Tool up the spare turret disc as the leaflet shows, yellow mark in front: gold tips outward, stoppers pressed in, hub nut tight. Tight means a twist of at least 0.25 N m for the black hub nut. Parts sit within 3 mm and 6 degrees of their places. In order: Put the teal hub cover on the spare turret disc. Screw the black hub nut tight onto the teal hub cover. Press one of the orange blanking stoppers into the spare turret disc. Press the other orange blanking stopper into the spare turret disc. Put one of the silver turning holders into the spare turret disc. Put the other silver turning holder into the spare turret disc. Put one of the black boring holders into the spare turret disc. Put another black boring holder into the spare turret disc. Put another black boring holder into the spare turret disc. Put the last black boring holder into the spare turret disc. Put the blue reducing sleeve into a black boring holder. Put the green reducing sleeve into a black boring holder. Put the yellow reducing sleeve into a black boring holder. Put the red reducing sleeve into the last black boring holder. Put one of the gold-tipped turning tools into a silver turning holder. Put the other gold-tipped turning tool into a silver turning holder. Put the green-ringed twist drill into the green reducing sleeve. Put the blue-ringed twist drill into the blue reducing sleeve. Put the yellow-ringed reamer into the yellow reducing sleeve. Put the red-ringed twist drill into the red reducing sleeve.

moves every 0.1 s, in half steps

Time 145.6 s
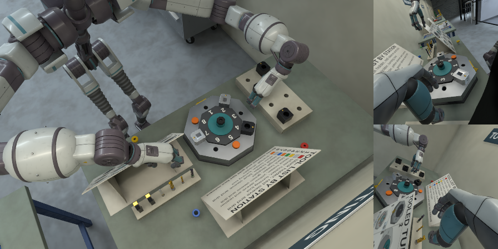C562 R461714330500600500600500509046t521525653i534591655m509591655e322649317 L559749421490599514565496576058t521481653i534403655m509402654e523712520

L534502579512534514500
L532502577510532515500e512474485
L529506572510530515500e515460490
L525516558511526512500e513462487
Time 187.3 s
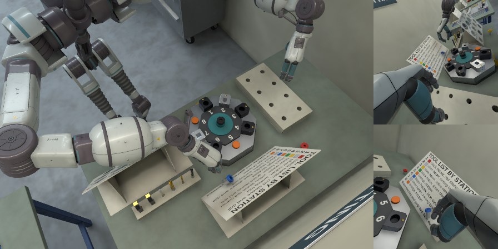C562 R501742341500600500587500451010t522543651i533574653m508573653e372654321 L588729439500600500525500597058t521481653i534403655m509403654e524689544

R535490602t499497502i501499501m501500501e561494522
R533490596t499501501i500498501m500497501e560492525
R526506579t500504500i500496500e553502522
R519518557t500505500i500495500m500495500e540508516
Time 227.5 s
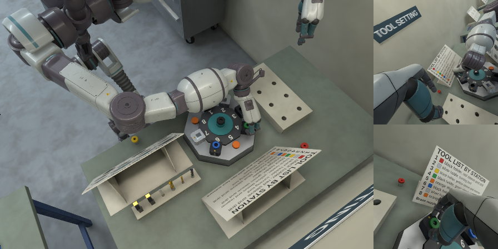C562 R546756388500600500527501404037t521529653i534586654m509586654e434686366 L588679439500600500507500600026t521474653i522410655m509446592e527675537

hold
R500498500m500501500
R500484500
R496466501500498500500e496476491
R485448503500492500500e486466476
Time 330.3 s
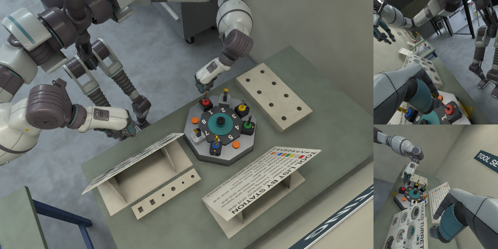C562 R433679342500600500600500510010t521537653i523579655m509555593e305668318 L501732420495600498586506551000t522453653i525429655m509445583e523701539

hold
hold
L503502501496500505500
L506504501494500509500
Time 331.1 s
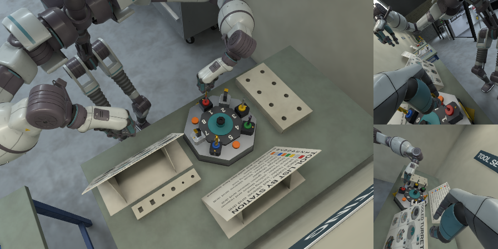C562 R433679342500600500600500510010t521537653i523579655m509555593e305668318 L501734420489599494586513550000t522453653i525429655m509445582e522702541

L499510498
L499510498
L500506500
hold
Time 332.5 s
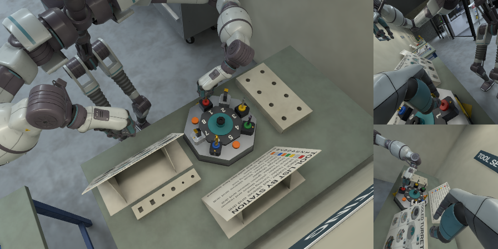C562 R433679342500600500600500510010t521537653i523579655m509555593e305668318 L501745420489599494586513550000t522453653i525429655m509445582e521706542

hold
hold
Lt501497499
L500502500500498500500t500499500i500501500
Lt500501500i500499500
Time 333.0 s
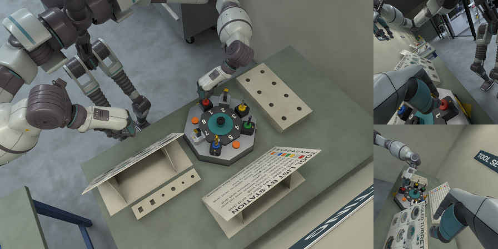C562 R433679342500600500600500510010t521537653i523579655m509555593e305668318 L501746420489599494585513551000t522454653i525429655m509445582e521706543

hold
Lt500501500i500499500
R500500500 Lt500501500i500499500
Lt500503500i499497500
Lt500507500i499494500m500500503
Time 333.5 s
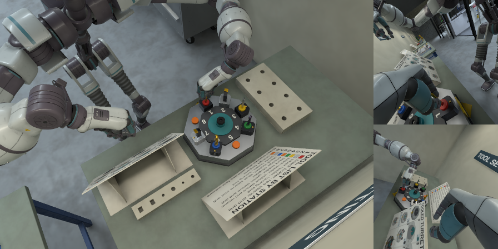C562 R433679342500600500600500510010t521537653i523579655m509555593e305668318 L501746420489599494585513551000t521456653i524427655m509445582e521706543

Lm500502505
Lm500502505
L500496500m500501504
L500484500m500500503
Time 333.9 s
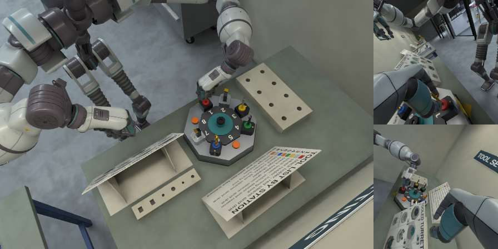C562 R433679342500600500600500510010t521537653i523579655m509555593e305668318 L501746420489599494585513551007t521462653i524422655m509447588e521706543

L500466500m500500503
L500448500m500499502
L503438501m500499502
L518442505500496500500
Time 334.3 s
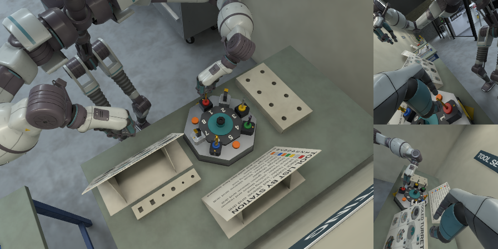C562 R433679342500600500600500510010t521537653i523579655m509555593e305668318 L501736420489599493585512551007t522462653i524422655m509447591e522703542

L537454509503488501500m500499502
L564466513504480499500e502470521
L584474518504474499500
L597476522504470499500
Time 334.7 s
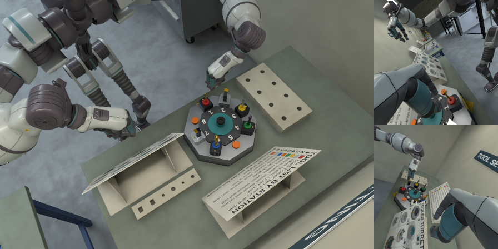C562 R433679342500600500600500510010t521537653i523579655m509555593e305668318 L514728422491599494578511562008t522462653i524422655m509446593e522698546

L599476522504468499500
L602474523505468497500
L602474523504468495500
L601474521504468495500e500472514
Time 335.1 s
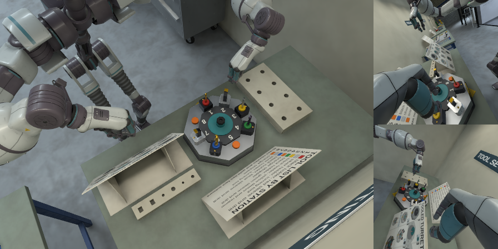C562 R433679342500600500600500510010t521537653i523579655m509555593e305668318 L536722427492600496561508579008t522462653i524422655m509446593e521694549

L601474521505466497500
L601474521504466495500
L599474522504468495500
L601472521504468495500
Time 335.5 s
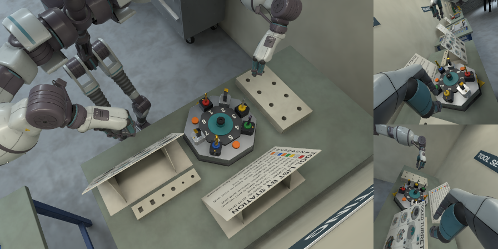C562 R433679342500600500600500510010t521537653i523579655m509555593e305668318 L557717432495600498540504591008t522462653i524422655m509446593e522690550

L601474521504468495500
L600476520504468495500
L595476520503470493500e507482488
L580484519503474493500
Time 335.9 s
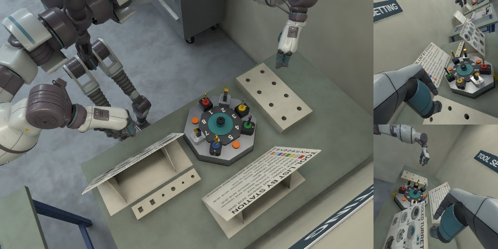C562 R433679342500600500600500510010t521537653i523579655m509555593e305668318 L579711437497600499518501598008t522462653i524422655m509446593e523687547

L561494515501480494500
L536510507501488497500
L517520500501494497500
L506518498
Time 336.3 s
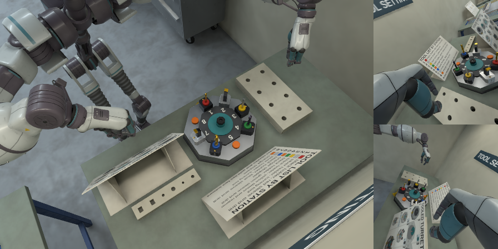C562 R433679342500600500600500510010t521537653i523579655m509555593e305668318 L588713439499600500508500600008t522462653i524422655m509446593e524687546

hold
hold
hold
hold
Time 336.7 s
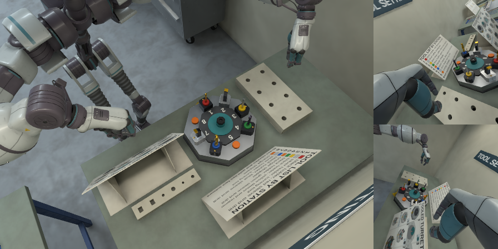C562 R433679342500600500600500510010t521537653i523579655m509555593e305668318 L588713439500600500508500600008t522462653i524422655m509446593e524687546

hold
hold
hold
hold
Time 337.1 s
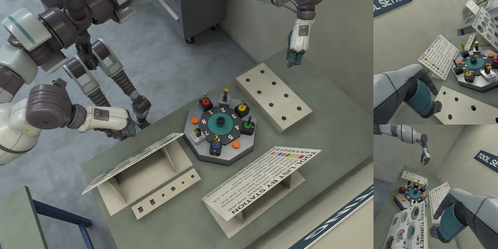C562 R433679342500600500600500510010t521537653i523579655m509555593e305668318 L588713439500600500508500600008t522462653i524422655m509446593e524687546

hold
hold
hold
hold
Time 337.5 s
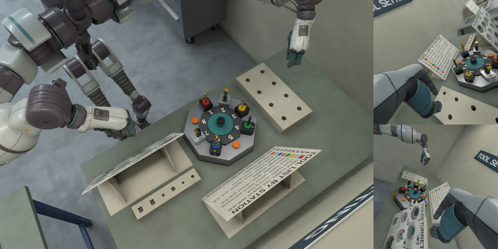C562 R433679342500600500600500510010t521537653i523579655m509555593e305668318 L588713439500600500508500600008t522462653i524422655m509446593e524687546

done
